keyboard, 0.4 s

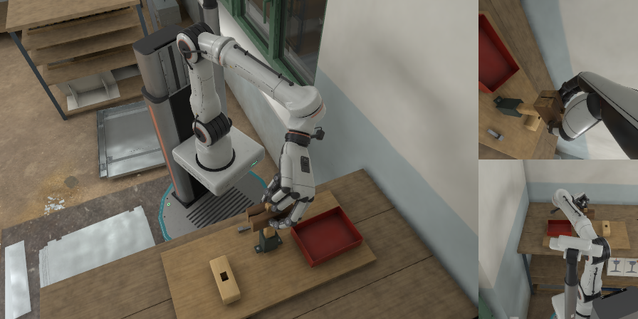R 53 789 460, -60 77 -24, 37 0 -93, 46, tips 22 31 176, 34 98 178, 9 99 178, -14 57 89, -30 56 80. Camera 1031, -3 78 63, 100 4 0

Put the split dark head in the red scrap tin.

> r39 x15 thumb 0 1 0 index 0 -1 0 ring 0 1 -4 little -1 1 -3
